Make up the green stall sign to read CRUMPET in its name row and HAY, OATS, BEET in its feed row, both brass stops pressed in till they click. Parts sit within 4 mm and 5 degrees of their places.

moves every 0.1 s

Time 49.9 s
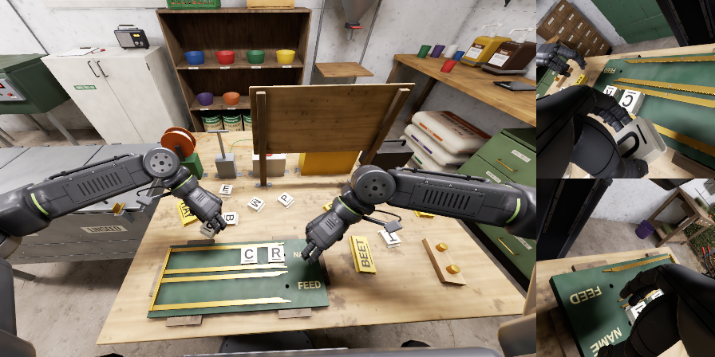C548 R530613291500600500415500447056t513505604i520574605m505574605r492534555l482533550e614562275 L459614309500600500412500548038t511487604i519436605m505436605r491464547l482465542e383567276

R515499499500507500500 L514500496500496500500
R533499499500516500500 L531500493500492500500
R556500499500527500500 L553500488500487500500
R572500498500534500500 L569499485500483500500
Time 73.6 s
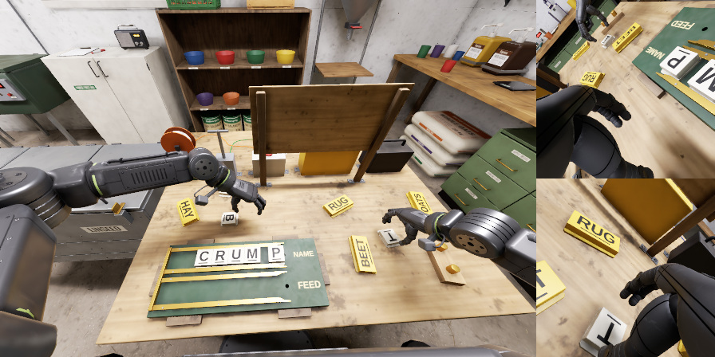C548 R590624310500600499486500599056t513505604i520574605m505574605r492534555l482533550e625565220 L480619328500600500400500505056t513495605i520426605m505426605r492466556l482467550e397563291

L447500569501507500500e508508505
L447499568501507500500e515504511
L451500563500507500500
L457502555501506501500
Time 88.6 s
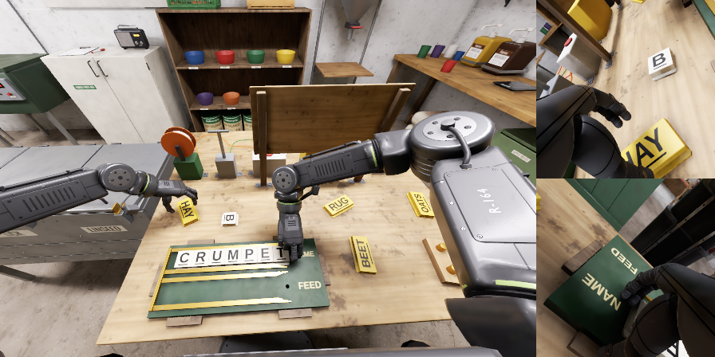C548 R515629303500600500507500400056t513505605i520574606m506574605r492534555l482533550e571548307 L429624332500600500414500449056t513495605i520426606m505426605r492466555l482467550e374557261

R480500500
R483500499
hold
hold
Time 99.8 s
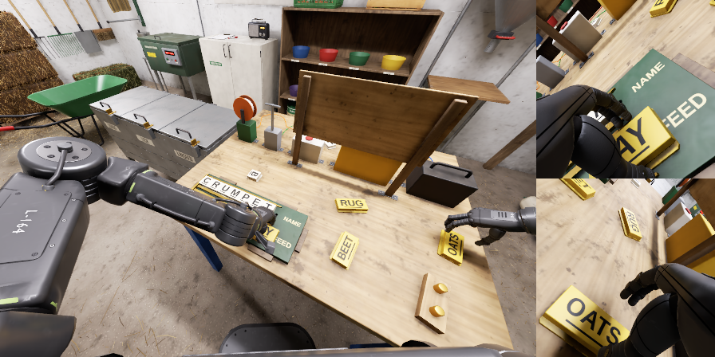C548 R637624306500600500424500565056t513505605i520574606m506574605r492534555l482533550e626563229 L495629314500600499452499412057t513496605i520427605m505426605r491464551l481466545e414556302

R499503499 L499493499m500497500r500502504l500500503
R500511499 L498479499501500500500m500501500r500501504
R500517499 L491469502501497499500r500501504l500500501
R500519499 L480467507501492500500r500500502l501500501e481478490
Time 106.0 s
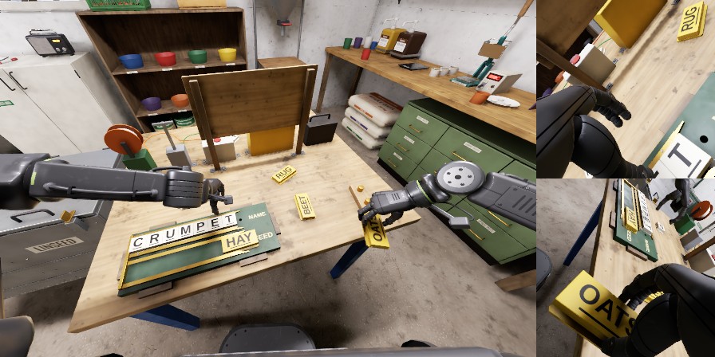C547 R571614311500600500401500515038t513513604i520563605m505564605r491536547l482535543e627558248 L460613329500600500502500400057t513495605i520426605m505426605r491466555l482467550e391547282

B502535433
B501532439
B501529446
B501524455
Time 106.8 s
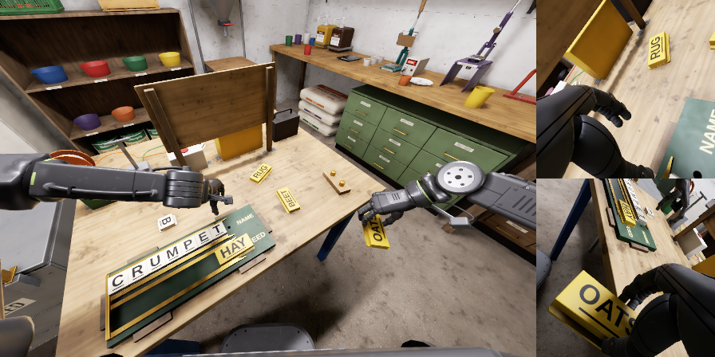C548 R571614311500600500401500515038t513513604i520563605m506564605r491536547l482535543e626558244 L460614328500600500502500400057t513495605i520426605m505426605r491466555l482467550e391546284

hold
hold
hold
hold
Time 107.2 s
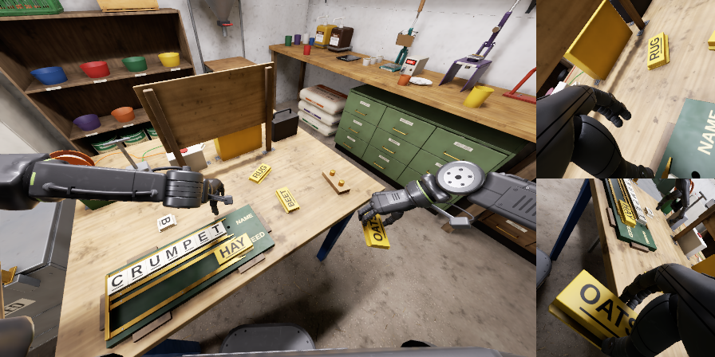C548 R571614311500600500401500515038t513513604i519563605m506564605r491536547l482535543e626558244 L460613328500600500502500400057t513495605i520426605m505426605r491466555l482467550e390546285

hold
hold
hold
R484501500500505500500 L488491499
R466502502500512500500 L474482499
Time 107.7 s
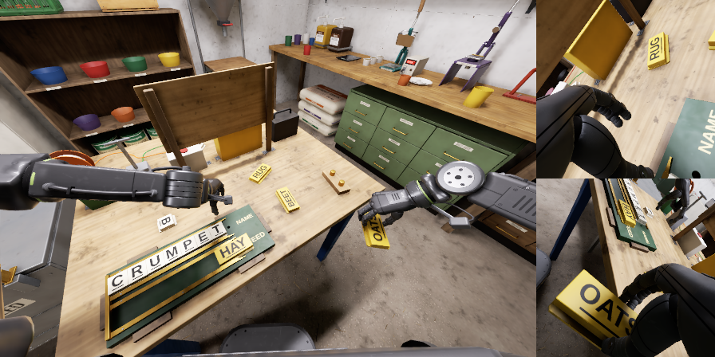C548 R570614311500600500401500516038t513513604i519563605m506564605r491536547l482535543e626558244 L459613328500600500502500400057t513495605i520426605m505426605r491466555l482467550e389546284

R443504504500520500500 L456470499500499500500
R426505505500525500500 L446464499
R415506506500529500500 L448465499
R410507506501530501500e474494571 L458472499
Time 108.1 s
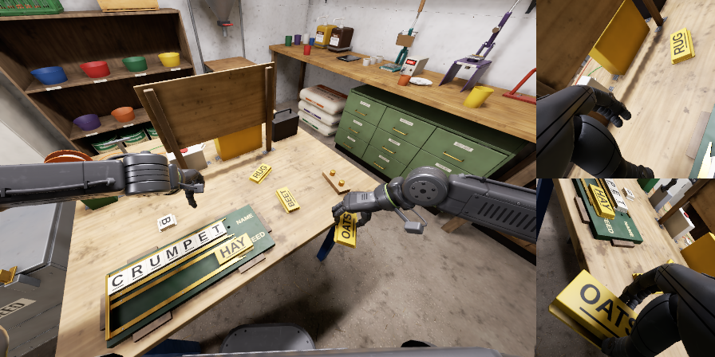C547 R550616313502600499408502540038t513513604i519563605m506564605r491536547l482535543e624557256 L445603329501600500503500400057t513495605i520426605m505426605r491466555l482467550e379545270

R408507506501531501500 L474483499
R408507506502531502500 L487491500
R409508506502531502500
R412509506503530503500
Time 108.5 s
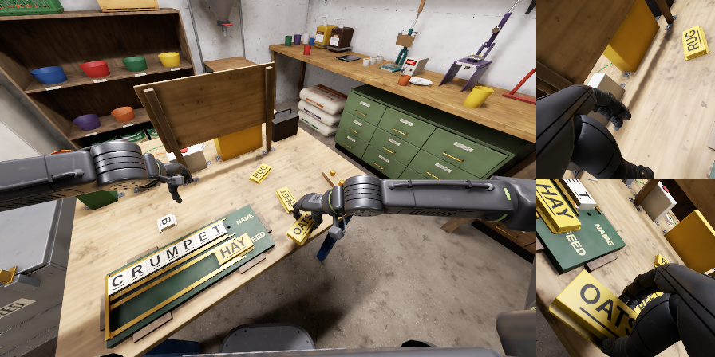C548 R522619315503600498427503568038t513513604i519563605m506564605r491536547l482535543e609557283 L438599329500600500503500400057t513495605i520426605m505426605r491466555l482467550e376545263

R427514505502525503500e428526561
R446517503502519502500e443525541
R469514501e464517522
R486508499501505501500e482511509
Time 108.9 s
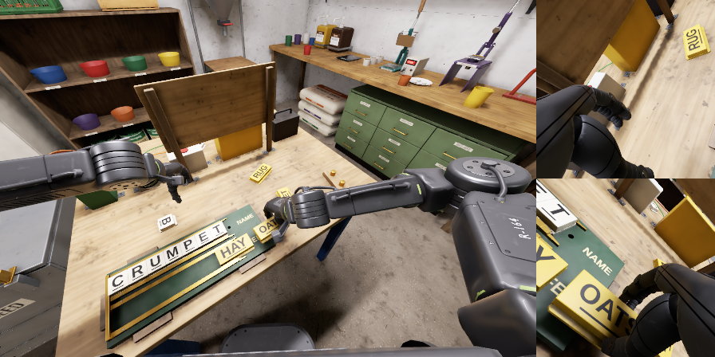C548 R502624317501600499445501583038t513513604i519563605m506564605r491536547l482535543e590565299 L438599328500600500503500400057t513495605i520426605m505426605r491466555l482467550e376545263

R496503499501502501500e494503503
hold
hold
hold
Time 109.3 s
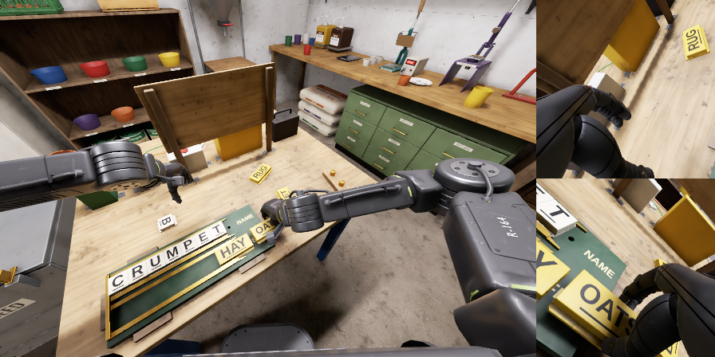C548 R501625317500600500446500584038t513513604i519563605m506564605r491536547l482535543e588566300 L438599328500600500503500400057t513495605i520426605m505426605r491466555l482467550e376545263

hold
hold
R502499499 L502499499
hold
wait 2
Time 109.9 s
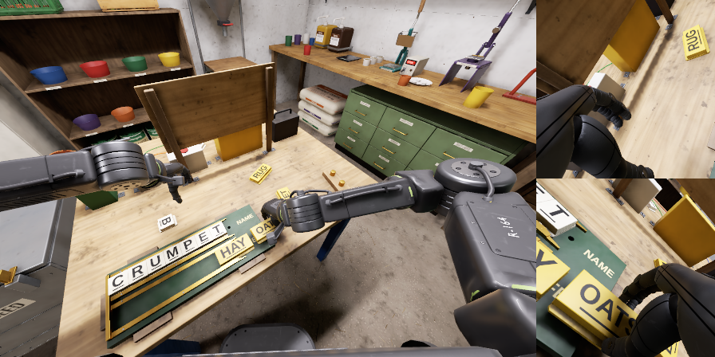C548 R501625317500600500446500584038t513513604i519563605m506564605r491536547l482535543e588566300 L439599328500600500503500400057t513495605i520426605m505426605r491466555l482467550e376545263

hold
R500505499500501500500t504531491m498485496
R498510497
R494513495
R489512492500501500500
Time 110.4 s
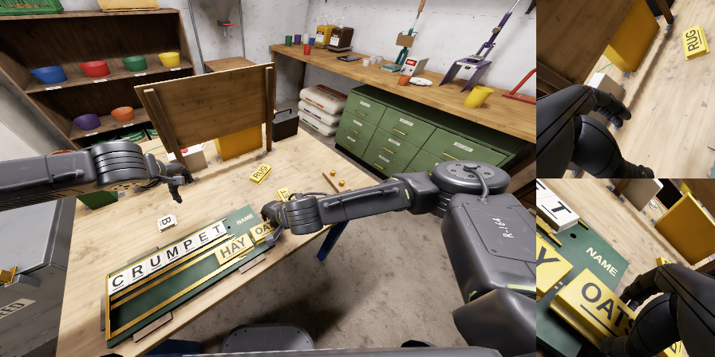C548 R500628317500600500447500585038t514513604i519564605m504563605r491536547l482535543e587568300 L439599328500600500503500400057t513495605i520426605m505426605r491466555l482467550e376545263

R481508487
R474504482e470509512
R468501479e461500516
R465500477t501531491i500485497e455489519
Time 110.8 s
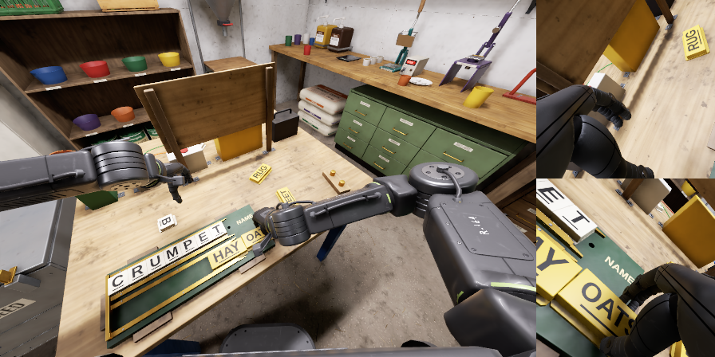C548 R493630312500600500448500585038t515513604i519564605m504563605r491536547l482535543e579571304 L439599328500600500503500400057t513495605i520426605m505426605r491466555l482467550e376545263

R465499477e451479519
R466499477e447476516
R468499479e450478512
R472500481t501524495i499489498m500489497e455481508 L501499499
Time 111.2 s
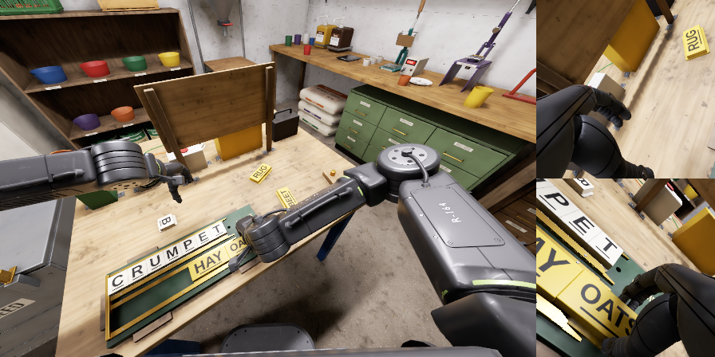C548 R481630305500600500448500585038t513513604i520563605m504563606r491536547l482535543e563564309 L439599328500600500503500400057t513495605i520426605m505426605r491466555l482467550e376545263

R481500487t500508499i500496499m500496499e468487504
R490500492t500499500i500501500m500501500
Ri500501500m500501500
Rt501499500i500502500m500502500
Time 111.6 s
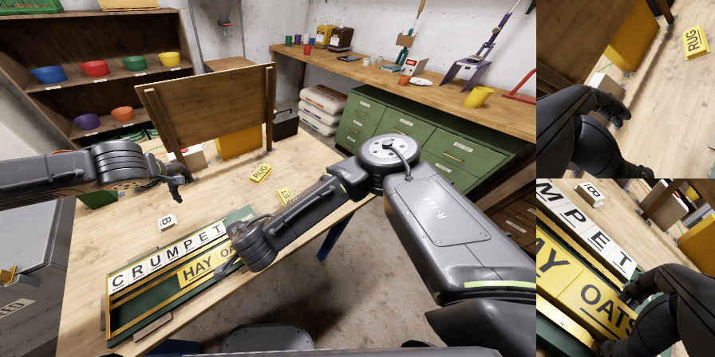C548 R476630302500600500448500585042t512510604i520565605m505565606r491536547l482535543e555561310 L439599328500600500503500400057t513495605i520426605m505426605r491466555l482467550e376545263

Rt501498500i500502500m500502500
Rt501495500i500505500m500505500r500499501l500500501
R501499499t500493500i500508500m500508500
Rt500496500i500506500r500500504l501498504
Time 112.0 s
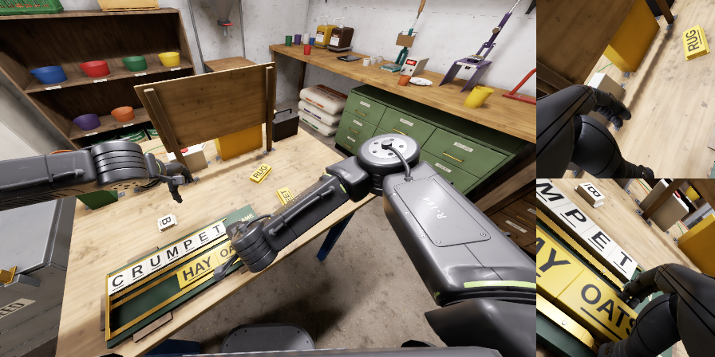C548 R476630302500600500448500585052t513506605i520570605m505570606r491535548l481535543e555561310 L439599328500600500503500400057t513495605i520426605m505426605r491466555l482467550e376545263

Rr500499503l500499503
R501497499m501501499r500499506l501499504
R502486500l501499503e501485501 L501499499500499501500
R504474502t500503500i500497500m500497500r500500504l501499503e502468500 Le501497502
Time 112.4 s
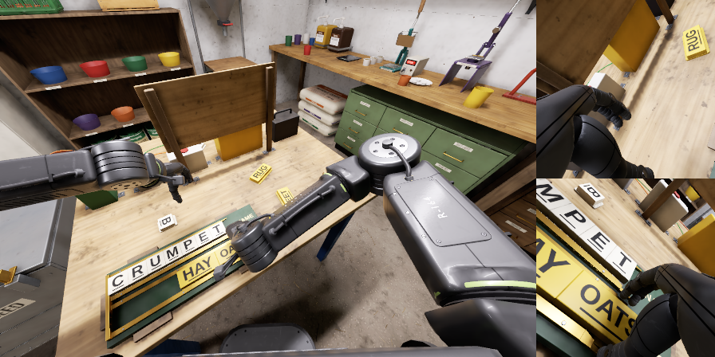C548 R476629302500600500448500585057t513504604i520573605m505574605r491534554l482533548e555560310 L439599328500600500503500400057t513495605i520426605m505426605r491466555l482467550e376545263

R514470508501501500500t500509500i500491500m500492500e511458498
R527473516500502500500t500512500i500489500m500489500e528459495 L504500499500501500500
R544483527500503500500t500507500i500497500m500497500e548472490 L515504503500507500500
R558491536500504500500t499500500i500499500m500499500e566481485 L531508508500513500500
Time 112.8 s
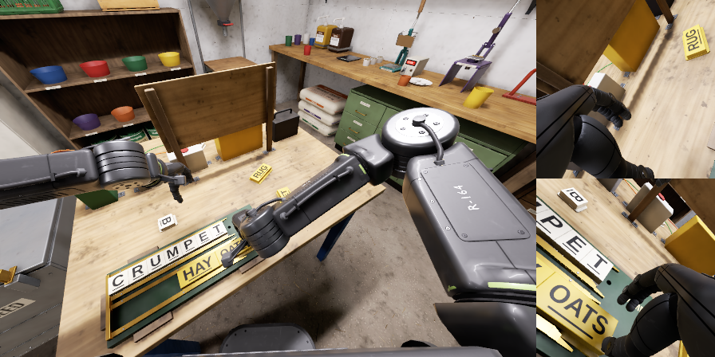C548 R482621305500600500449500586038t513513605i520564605m505565605r491534555l482532550e562547309 L439599329500600500503500400057t513495605i520426605m505426605r491466555l482467550e377544265

R568497542500504500500t500503500i500498500m500497500e573487478 L550514514500522500500
R572499546500504500500t500509499i500494499m500494499r500500499e574492471 L566518518500529500500
R573500546500505500500t500501500i500498500m500498500r500499500e568493467 L575522521500533500500
R573499546500505500500t500504500i500497500m500498500e563494463 L579523522500535500500
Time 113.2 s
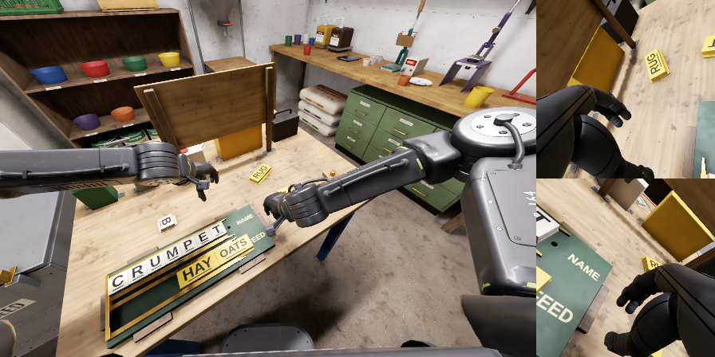C548 R505620321500600500453500588030t513519604i520561605m505561605r491534555l482532550e585544301 L458604334499600499474499403057t513495605i520426605m505426605r491466555l482467550e386543278

R573499546500505500500t500498500i500501500m500500501r500500501e556497462 L580523522501536499500
R573499546501504500500e551507461 L581523522501536499500
R573499546501505500500i500501500e544512463 L581523522501536499500
R573499546501505499500e536517467 L581524523501536499500
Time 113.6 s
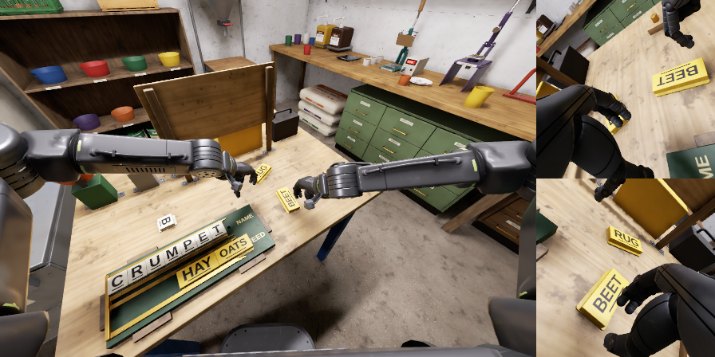C548 R529620336499600500458500591032t513517604i520561605m505561606r491534556l482532550e603545288 L483612341499600499438498421057t513495605i520426605m505426605r491466555l482467550e404544295

R573499546500505499500 L580524523501536499500
R572500546500504499500 L576525522501534499500
R571499545501504500500e515510483 L562524518501528498500
R567499543501504500500 L546523513501520498500
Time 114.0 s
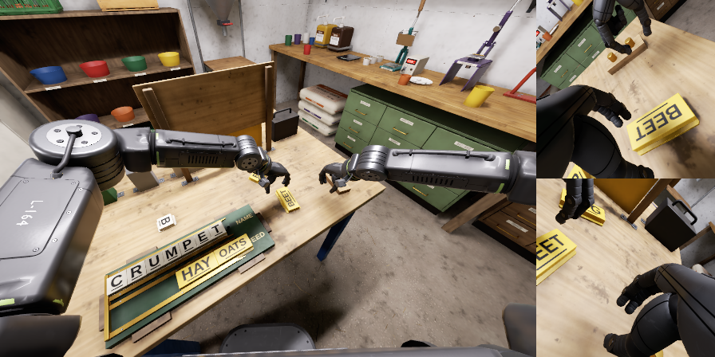C548 R552620351499600499462500593032t513517604i520561605m505561606r491534556l482532550e610548280 L507620348498600499414498450057t513495605i520426605m505426605r491466555l482467550e425552305

R557499535501504499500 L526516507501512498500
R543498527501503499500 L512509502
R525498516
R512498508
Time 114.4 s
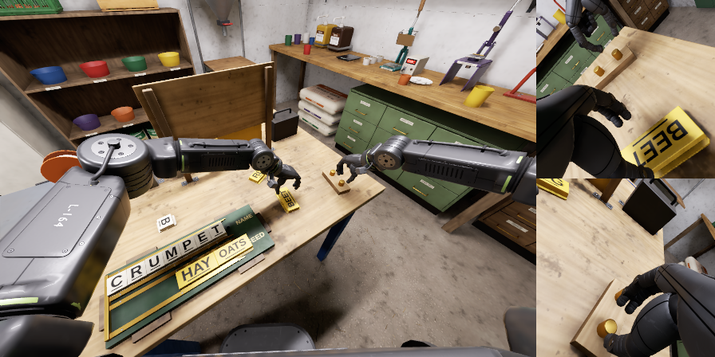C548 R568620361499600500466500594032t513517604i520561605m505561606r491534556l482532550e612550278 L514625350500600500409499459057t513495605i520426605m505426605r491466555l482467550e431558306

hold
hold
hold
hold
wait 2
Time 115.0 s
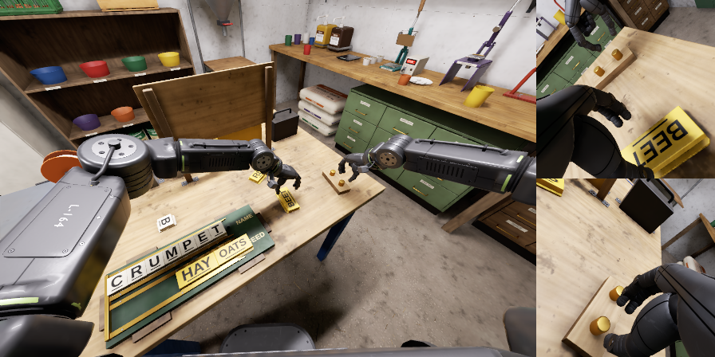C548 R569620362500600500466500594032t513517604i520561605m505561606r491534556l482532550e612550278 L514625350500600500409500459057t513495605i520426605m505426605r491466555l482467550e431558306

R497499498 L498499499
L497499499
hold
R498498499
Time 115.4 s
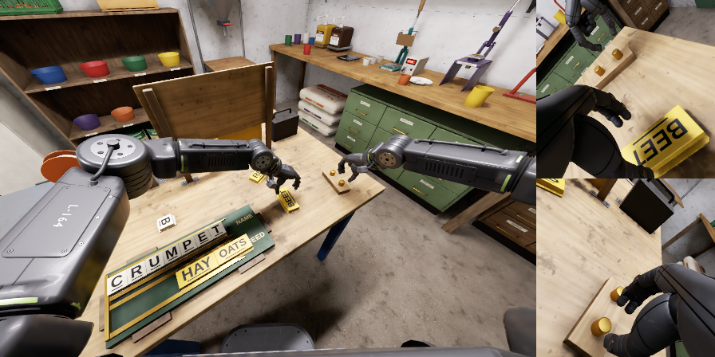C548 R569620362500600500466500594032t513517604i520561605m505561606r491534556l482532550e612550278 L514625351500600500409500459057t513495605i520426605m505426605r491466555l482467550e431558306

hold
hold
hold
L500508499
L500515499
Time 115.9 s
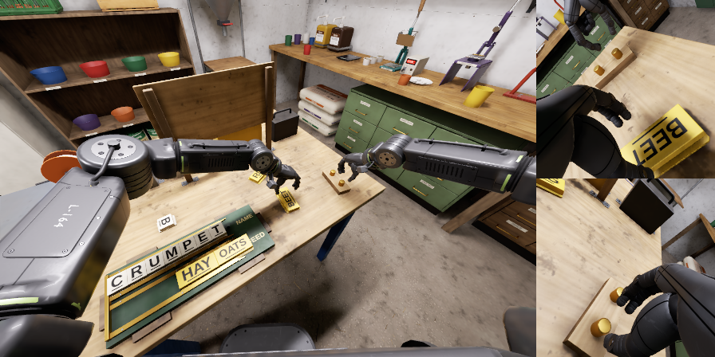C548 R569619362500600500466500594032t513517604i520561605m505561606r491534556l482532550e612550278 L514626351500600500409500459057t513495605i520426605m505426605r491466555l482467550e431558306

L500519499
L500518499t499498500i500503500m500503500
L500516499t499496500i500505500m500505500e507509501
L499514499i500505500m500505500
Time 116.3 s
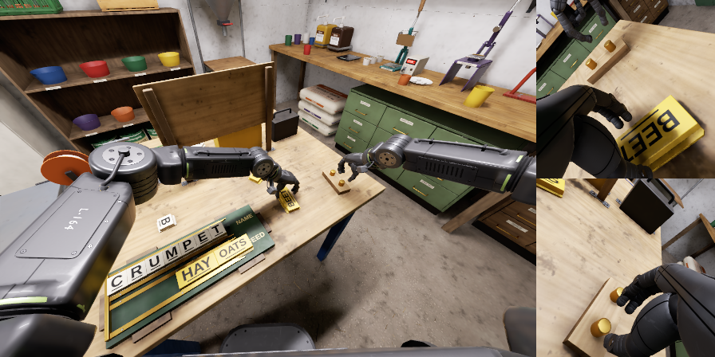C548 R569619362500600500466500594032t513517604i520561605m505561606r491534556l482532550e612550278 L514632351500600500409500459050t512493605i520430605m505430605r491466555l482467550e432562306

L499509498t500497500i500505500m500505500
L499505498t500497500i500505500m500505500
Lt500497500i500505500m500505500
Lt500496500i500505500m500505500
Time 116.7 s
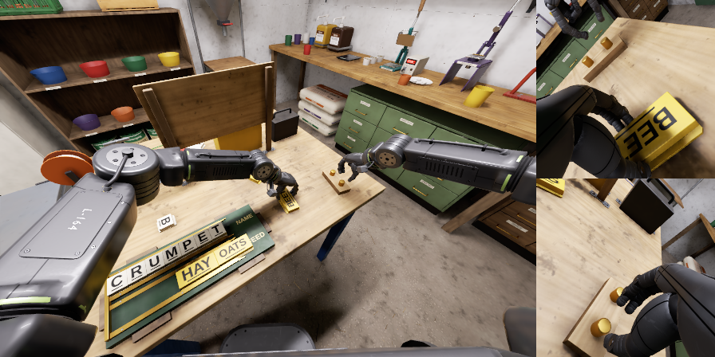C548 R569619362500600500466500594032t513517604i520561605m505561606r491534556l482532550e612550278 L514634351500600500409500459042t512490605i520435605m505435605r491466555l482467550e433563307

Lt500501500i500505500m500502500
L499499499500501500500t501494499i499502499m500502499
Lt501481497i499506499m500507498r500500498l501500498
L499497499t502470493i499511498m499512496
